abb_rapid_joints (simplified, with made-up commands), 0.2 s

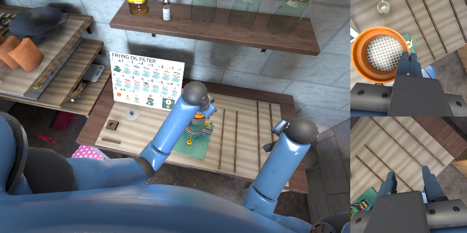R joints 16 -2 133 -10 -105 17, 439 -362 1111, 37 -29 -88, -62 -79 0, 50. L joints -31 14 116 5 -106 -5, 483 -50 1124, 31 -28 -91, -63 -77 2, 3. Torso joints 825. Base. Camera 95 13 1734, 48 10 -87, 19 -98 0
T_ROB_R: MoveAbsJ [16.5,-1.9,133.3,-10.4,-104.6,16.6], v10, fine, tool0;
T_ROB_R: g_MoveTo 50.2;
T_ROB_L: MoveAbsJ [-31.3,14.4,116.4,4.7,-106.2,-5.3], v10, fine, tool0;
T_ROB_L: g_MoveTo 3.4;
Set_torso [825.0];
Set_base [0.0,0.0,0.0];

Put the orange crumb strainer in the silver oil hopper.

T_ROB_L: MoveAbsJ [-31.5,13.6,115.9,4.6,-105.0,-5.3], v50, fine, tool0;
T_ROB_L: g_MoveTo 0.0;
Set_base [0.0,0.1,0.0];
